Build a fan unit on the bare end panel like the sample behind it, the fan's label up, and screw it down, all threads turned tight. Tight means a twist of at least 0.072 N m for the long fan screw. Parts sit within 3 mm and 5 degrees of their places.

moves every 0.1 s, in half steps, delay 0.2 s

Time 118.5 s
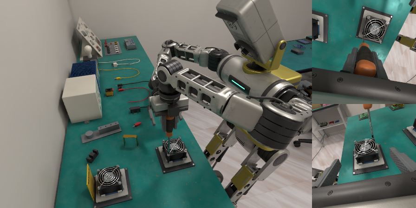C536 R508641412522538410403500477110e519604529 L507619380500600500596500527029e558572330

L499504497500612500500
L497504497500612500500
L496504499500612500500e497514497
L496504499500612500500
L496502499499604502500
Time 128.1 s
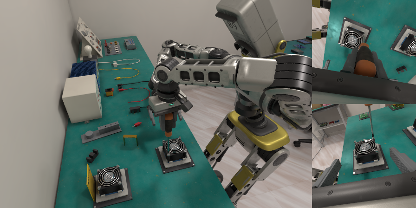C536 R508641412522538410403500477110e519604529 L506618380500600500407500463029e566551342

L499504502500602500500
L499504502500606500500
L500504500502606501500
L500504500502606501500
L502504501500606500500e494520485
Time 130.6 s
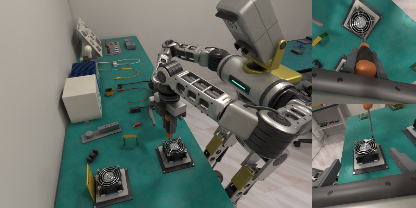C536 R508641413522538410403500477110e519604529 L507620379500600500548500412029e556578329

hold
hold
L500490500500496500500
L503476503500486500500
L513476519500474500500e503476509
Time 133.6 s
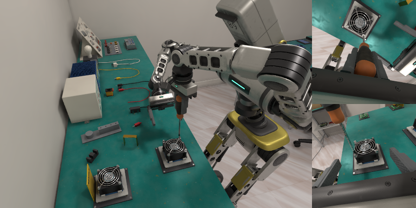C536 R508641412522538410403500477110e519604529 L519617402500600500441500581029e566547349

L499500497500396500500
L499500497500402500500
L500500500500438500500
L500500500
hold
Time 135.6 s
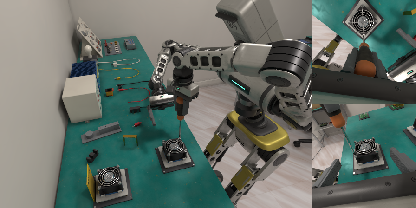C536 R508641413522538410403500477110e519604529 L520619402500600500441500581029e566547350

L501506498501614498500e481532475
L501506498501612498500
L501506498500612500500
L501506496501612498500
L499506496503612499500e485532482
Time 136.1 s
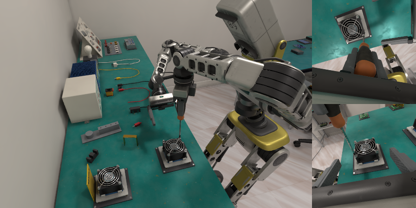C536 R508641413522538410403500477110e519604529 L520619402500600499540501592029e561555343

L499506497501612498500
L499506497500614500500
L499506497500614500500
L499506497501612498500
L498506499501612498500e487528494
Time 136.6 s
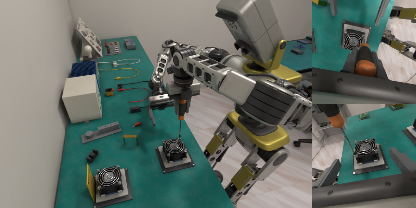C536 R508641413522538410403500477110e519604529 L520619401500600500599501512029e557564339

L498506499501612498500
L498506499500612500500
L498506499500612500500
L498506499501614498500e488528498
L497506501501614498500
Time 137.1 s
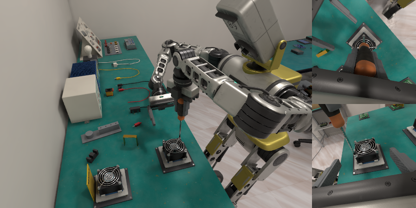C536 R508641412522538410403500477110e519604529 L520619401499600500561500421029e553571337

L497504501500604500500
L499496502500560500500
L500490500500508500500
L500490500500452500500e508480501
L501494498500410500500e511476499
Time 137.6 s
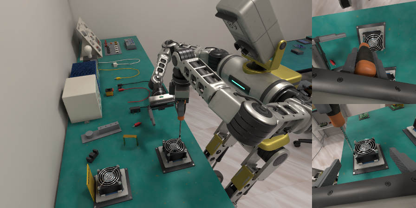C536 R508641412522538410403500477110e519604529 L519618401500600500488500401029e551577337

L501498498500392500500
L503500499502390501500e513474500
L503500499500390500500
L502498501500390500500
L502498501500390500500
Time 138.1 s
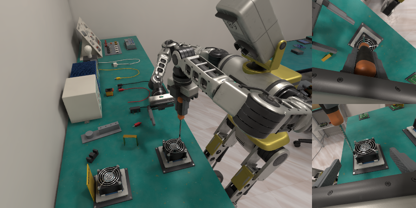C536 R508641412522538410403500477110e519604529 L520617401500600500567500426029e553571338

L502500501500392500500e515470505
L502500501500392500500
L501498503499390502500
L499500502499390502500
L499500502500390500500e517468512
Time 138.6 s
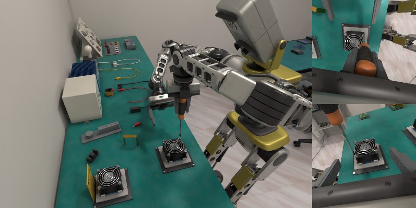C536 R508641412522538410403500477110e519604529 L520617401500600500598500518029e557564339

L499500502500390500500
L499498502500390500500
L499500502500390500500
L500500500499390502500e521466520
L499498502499390502500
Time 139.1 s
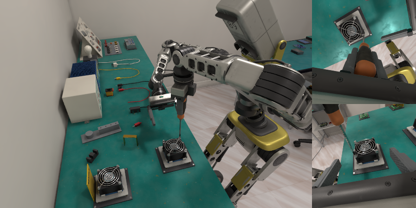C536 R508641412522538410403500477110e519604529 L520617401500600500535500594029e561556342

L499498502500390500500
L497500501500390500500e520468528
L498500499500390500500
L498498499500390500500
L498498499500390500500
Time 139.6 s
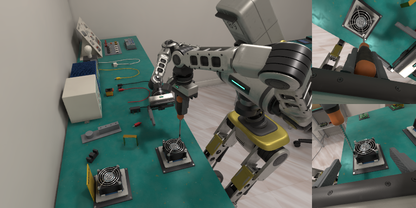C536 R508641412522538410403500477110e519604529 L520617402500600500437500578029e566547349

L498500499500390500500
L499500497500398500500e525472540
L499500497500436500500
hold
L500500500
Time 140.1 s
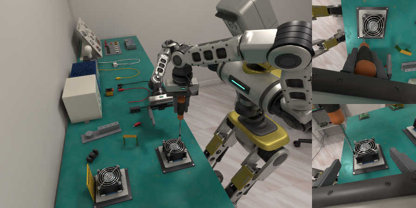C536 R508641412522538410403500477110e519604529 L519617401500600500400500493029e572540358

L500500500500500500500
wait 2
L500508500
L502514501500508500500
L502512501500546500500
L502506501500588500500
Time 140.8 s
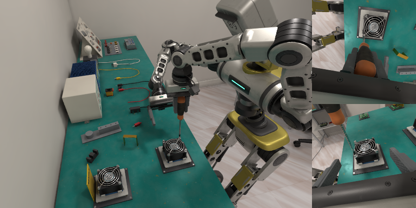C536 R508641412522538410403500477110e519604529 L519618401500600500401500489029e572539359

L502506501500608500500
L502506501500612500500
L502506501500612500500
L501506498501612498500
L501506498501612498500
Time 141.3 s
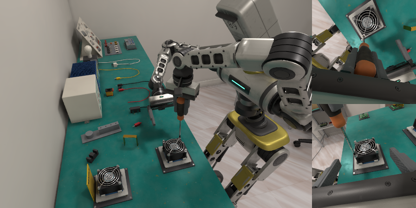C536 R508641413522538410403500477110e519604529 L520619402500600500419500559029e568545352

L501506498501612498500e481532475
L503506499500614500500
L503506499500614500500
L501506498501612498500
L499506497501612498500
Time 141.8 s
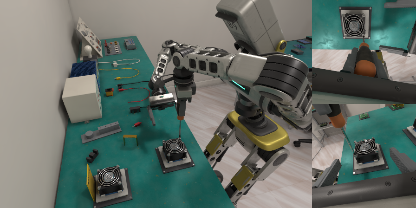C536 R508641413522538410403500477110e519604529 L520619402500600500510500600029e562553344

L499506497501614498500e485532482
L499506497501614498500
L499506497500612500500
L499506497500612500500
L499506497501612498500e487530489
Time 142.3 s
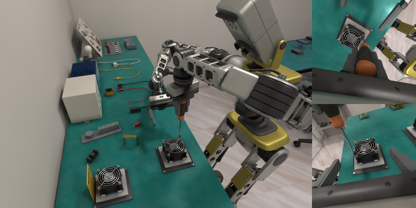C536 R508641413522538410403500477110e519604529 L520619401500600500591500542029e558562340

L499506497501612498500
L498506499500614500500
L498506499500614500500
L498506499501612498500e489526496
L498506499501612498500
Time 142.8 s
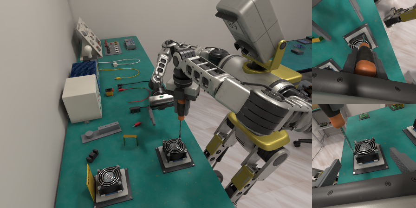C536 R508641413522538410403500477110e519604529 L520619401499600500582500443029e554570338

L497506501500614500500
L497504501500604500500
L497496501500560500500
L500490500500508500500
L500488500500452500500e508480501
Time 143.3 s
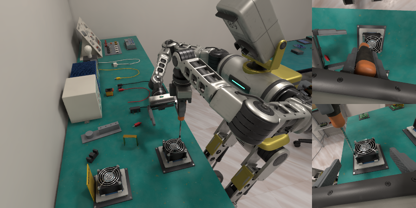C536 R508641412522538410403500477110e519604528 L519619401500600500495500400029e551576337

L501494498500410500500e513472500
L501498498500394500500
L503500499500392500500
L502500501500390500500
L502500501500390500500e514472502
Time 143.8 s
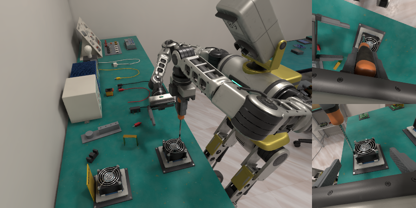C536 R508641412522538410403500477110e519604528 L519617401500600500532500405029e553572338

L502498501502390501500
L502498501499390502500
L502500501500390500500
L501500503500390500500e516468509
L502500501500390500500
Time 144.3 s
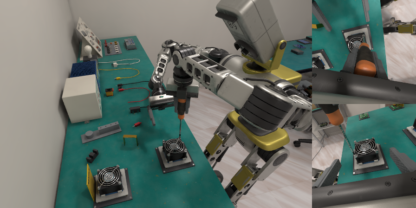C536 R508641412522538410403500477110e519604529 L520617401500600500599500488029e556565338

L501500503500390500500
L499500502500390500500
L497498501500390500500e519466519
L499498502500390500500
L499498502499390502500
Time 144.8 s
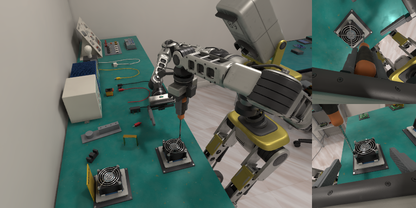C536 R508641412522538410403500477110e519604529 L520618401500600500569500572029e560558341

L498500499499390502500
L498500499500390500500e520466528
L499500502500390500500
L497498501500390500500
L498500499500390500500
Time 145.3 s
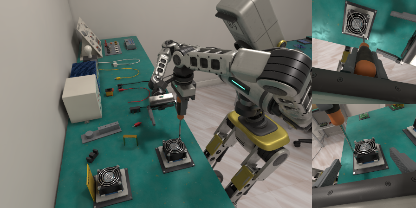C536 R508641412522538410403500477110e519604529 L520617402500600500464500593029e565549347

L498500499500390500500
L500500500500392500500
L499498497500398500500
L499498497500436500500
L500500500500478500500
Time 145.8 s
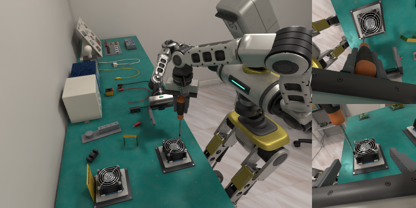C536 R508641412522538410403500477110e519604529 L519617402500600500404500527029e571541356

L500500500500496500500
hold
hold
L500508500
L500516500500508500500
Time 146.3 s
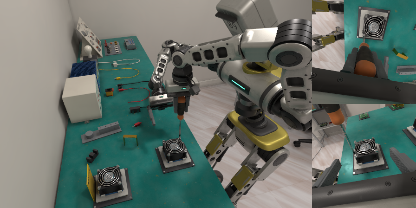C536 R508641412522538410403500477110e519604529 L519617401500600500401500488029e573539359

L502512501500546500500e489510488
L502506501500588500500e482520473
L502504501500608500500
L502504501501612498500
L502504501501612498500
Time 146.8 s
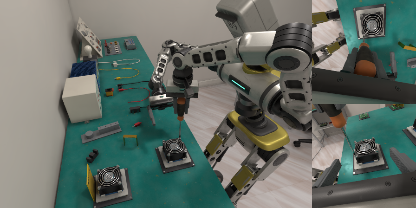C536 R508641413522538410403500477110e519604529 L519619402500600500402500521029e570541356

L502504501501612498500
L503506499501614498500e480532470
L503506499501614498500
L503506499500612500500
L501506498501612498500
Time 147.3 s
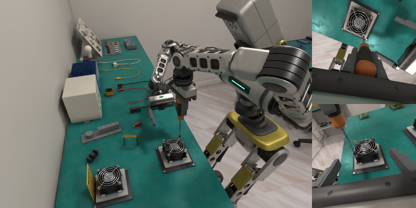C536 R508641412522538410403500477110e519604529 L520619402500600500469500595029e564550347

L501506496501612498500
L501506496501612498500e484532480
L501506498501612498500
L499506497500614500500
L499506497501614498500
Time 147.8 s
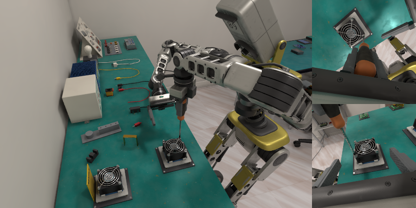C536 R508641413522538410403500477110e519604529 L520619401500600500566500575029e559558341

L499506497501612498500e487530489
L499506497500612500500
L498506499500612500500
L498506499500612500500
L498506499501612498500e489526496
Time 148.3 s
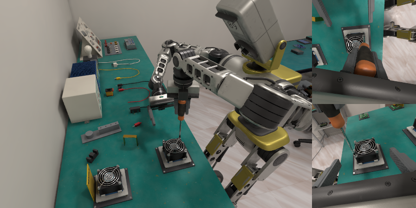C536 R508641413522538410403500477110e519604529 L520619401500600500598500481029e556566338

L498506499501612498500
L497506501500614500500
L497506501500614500500
L497504501501604498500
L498496499501560498500
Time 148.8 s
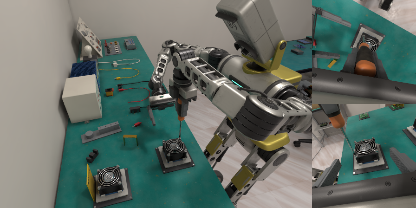C536 R508641412522538410403500477110e519604529 L520619401500600500533500406029e552573337

L500490500500508500500e504490501
L502490501500452500500e509478499
L501494498500410500500e511476499
L501498498502392501500
L501498498500390500500
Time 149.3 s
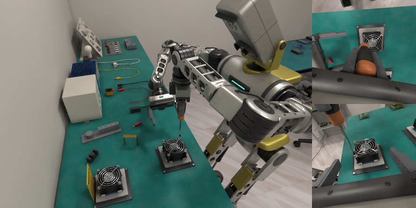C536 R508641413522538410403500477110e519604529 L519618401500600500502500400029e552574338

L502498501500390500500
L502500501500390500500e513470504
L502500501500390500500
L502500501499390502500
L502500501499390502500
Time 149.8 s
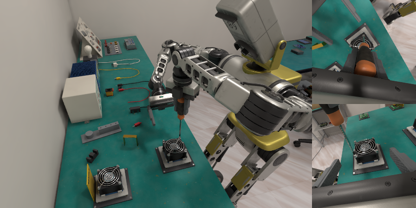C536 R508641412522538410403500477110e519604529 L520618401500600500586500450029e555568338

L501498503500392500500e516470509
L501498503500392500500
L501500503500390500500
L499500502500390500500e516468514
L499500502500390500500
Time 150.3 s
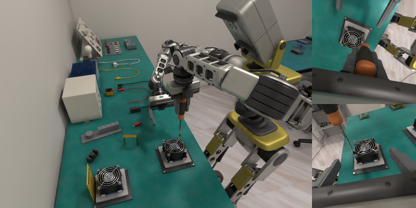C536 R508641412522538410403500477110e519604529 L520617401500600500588500547029e559560340

L499498502499390502500
L499500502499390502500
L498500499500390500500e522466524
L498500499500390500500
L497498501500390500500
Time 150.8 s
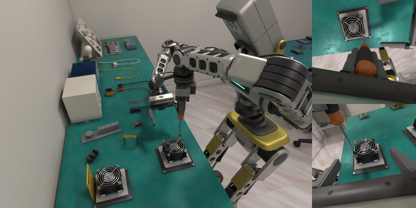C536 R508641412522538410403500477110e519604529 L520618402500600500505500600029e563552345

L497498501500390500500
L498500499500390500500
L498500499500390500500e525468538
L500500500500390500500
L498498499499398502500
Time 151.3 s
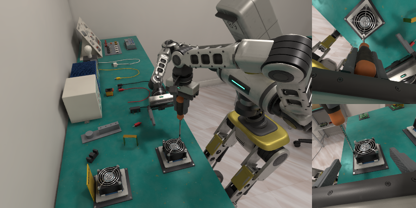C536 R508641412522538410403500477110e519604528 L519618402500600500417500555029e568544352

L499498497500436500500
hold
hold
L502500501500500500500
hold
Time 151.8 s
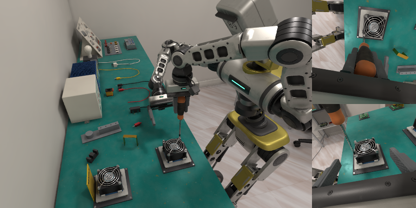C536 R508641412522538410403500477110e519604529 L519617401500600500401500489029e573539360

L500500500
hold
L500508500
L500514500500508500500
L500512500500546500500
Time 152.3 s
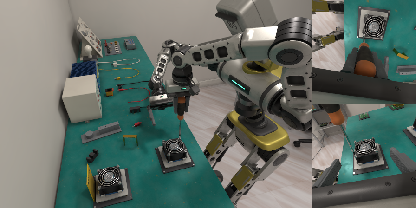C536 R508641412522538410403500477110e519604529 L519618402500600500401500489029e573539360

L501506503500588500500
L502504501500608500500
L502504501500612500500
L503504499501612498500
L503504499501612498500
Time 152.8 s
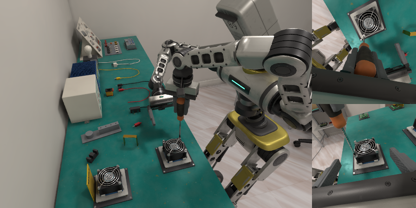C536 R508641413522538410403500477110e519604529 L520619402500600500414500550029e569543354

L503504499501612498500e480532470
L503506499501612498500
L501504498500612500500
L501504498501612498500
L501506498501614498500e482532479
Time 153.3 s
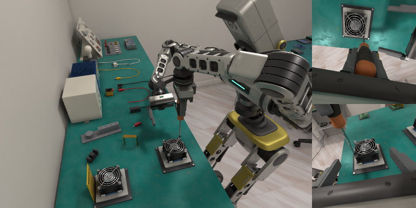C536 R508641413522538410403500477110e519604529 L520619402500600500499500600029e563551346

L501506498500614500500
L501506496500612500500
L499504497501612498500
L499506497501612498500e485532487
L499506497500612500500
